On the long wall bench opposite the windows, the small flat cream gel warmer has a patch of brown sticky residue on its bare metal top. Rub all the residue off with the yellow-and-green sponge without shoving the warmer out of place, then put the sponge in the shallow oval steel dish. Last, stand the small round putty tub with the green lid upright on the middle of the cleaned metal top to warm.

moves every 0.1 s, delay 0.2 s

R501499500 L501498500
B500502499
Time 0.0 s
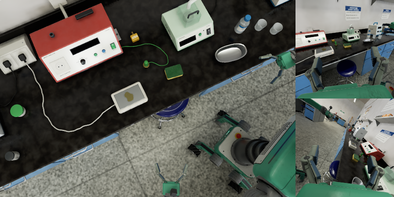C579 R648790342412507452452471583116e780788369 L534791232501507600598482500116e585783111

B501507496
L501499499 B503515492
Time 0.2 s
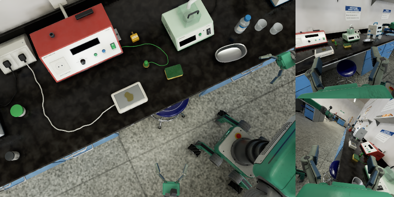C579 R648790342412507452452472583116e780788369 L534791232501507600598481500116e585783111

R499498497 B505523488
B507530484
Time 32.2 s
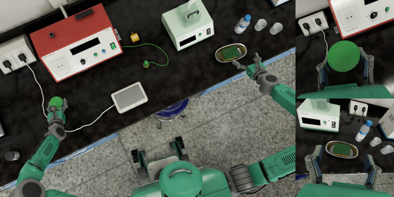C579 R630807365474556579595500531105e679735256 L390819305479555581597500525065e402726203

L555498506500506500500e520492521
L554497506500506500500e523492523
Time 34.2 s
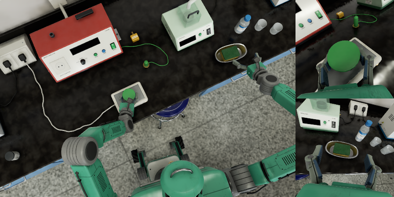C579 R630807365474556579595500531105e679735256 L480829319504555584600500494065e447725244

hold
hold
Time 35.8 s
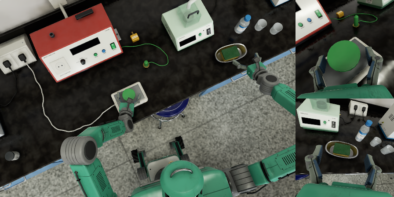C579 R631807365474556579595500531105e679735256 L480829319505555584600500494100e446726244

L498470484
L498461480e503468471
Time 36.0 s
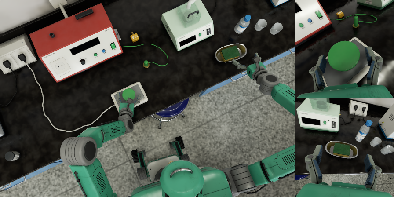C579 R630807365474556579595500531105e679735256 L480827318505555584600500494100e446725244

L498458476e505465465
L497458474e504466461
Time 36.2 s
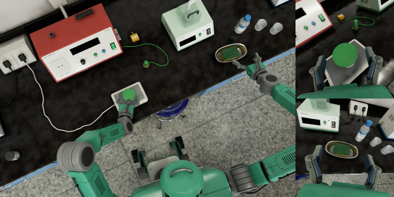C579 R630807365474556579595500531105e679735256 L480820314505554584600500494100e445720239

L497461472e500470460
L497463471e492476460
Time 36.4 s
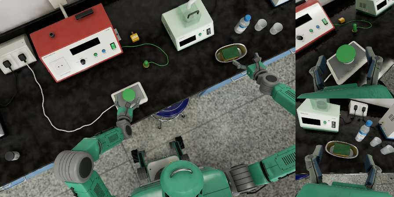C579 R631807365474556579595500531105e679735256 L479811309505554584600500494100e446712231

L497469475e492482465
L498477480
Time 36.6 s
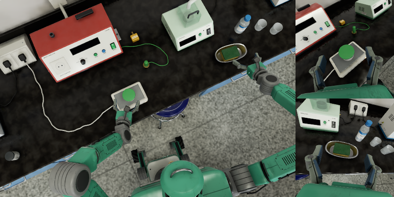C579 R631807365474555579595500531105e679735256 L479803303505554584600500494099e446705222

L499486488
L499494494
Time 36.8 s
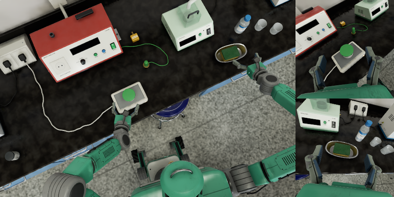C579 R630807365474555579595500531105e679735256 L479797298505554584600500494099e443701214

hold
hold
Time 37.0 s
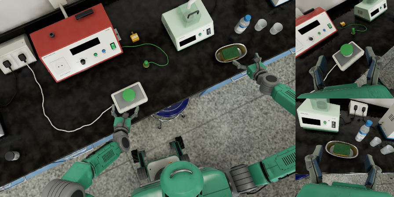C579 R631807365474555579595500531105e679735256 L479795296505554584600500494099e444699210

hold
hold
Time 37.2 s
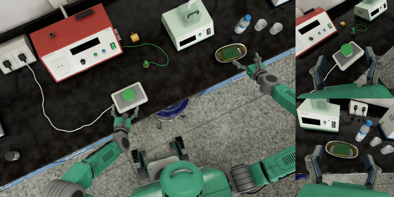C579 R631807365474556579595500531105e679735256 L479795296505555584600500494099e444699209

hold
L498499499
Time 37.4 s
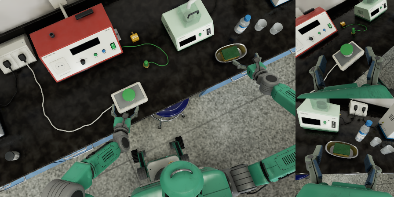C579 R631807365474556579595500531105e679735256 L479795296505555584600500494100e444699209

hold
hold
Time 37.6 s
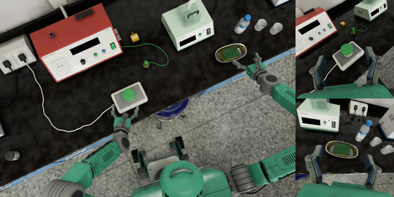C579 R631807365474556579595500531105e679735256 L479795296505555584600500494099e444699209

hold
hold
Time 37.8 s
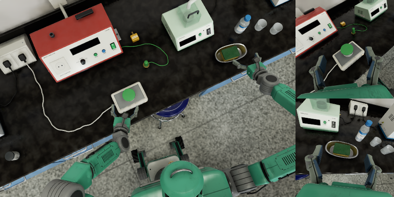C579 R630807365474556579595500531105e679735256 L478795296505555584600500494100e443699209

hold
hold
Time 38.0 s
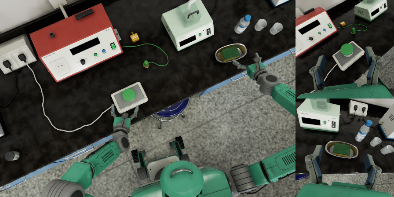C579 R631807365474556579595500531105e679735256 L478795296505555584600500494100e443699209

hold
hold
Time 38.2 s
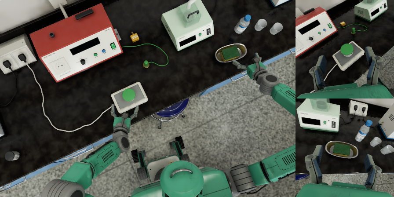C579 R631807365474556579595500531105e679735256 L478795296505555584600500494100e443699209

hold
hold
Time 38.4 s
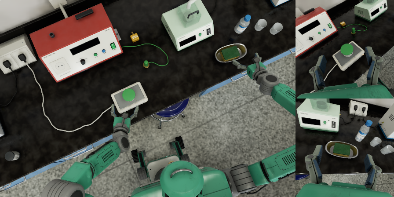C579 R631807365474556579595500531105e679735256 L478795296505555584600500494100e443699209

hold
hold
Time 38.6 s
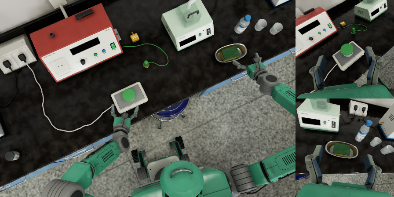C579 R631807365474556579595500531105e679735256 L478795296505555584600500494100e443699209

hold
hold
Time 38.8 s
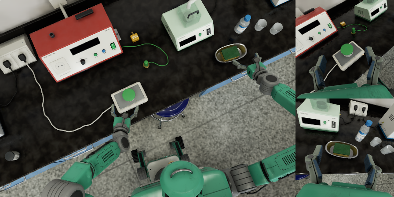C579 R631807365474556579595500531105e679735256 L478795296505555584600500494100e443699209

hold
hold
